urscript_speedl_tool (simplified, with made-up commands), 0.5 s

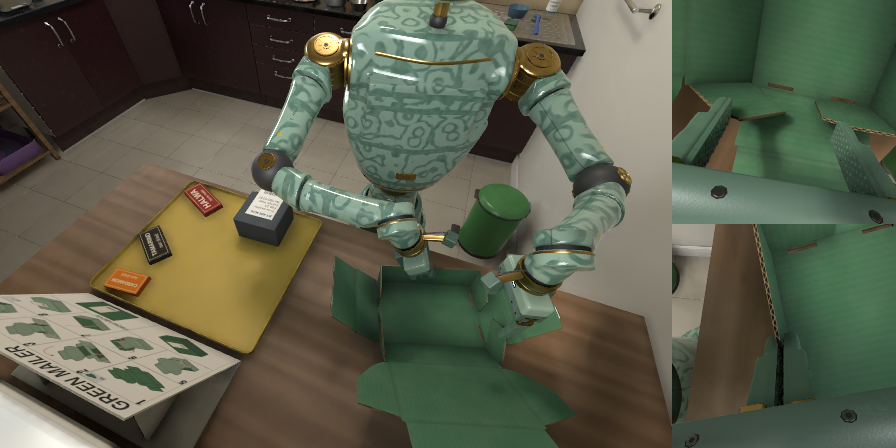R 235 644 389, 53 85 -3, -6 0 -100, 3. L 343 601 273, -6 100 -2, 6 3 100, 84. Base. Camera 702, 1 77 64, 100 -2 0

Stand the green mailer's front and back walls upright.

right: speedl(in_tool([0.000, 0.000, 0.000, 0.00, 0.00, 0.00]), a=5)
right: rq_move(255)
left: speedl(in_tool([0.002, 0.067, 0.023, -0.10, 0.01, -0.05]), a=5)
left: rq_move(107)
set_base([0.000, 0.000, 0.000])
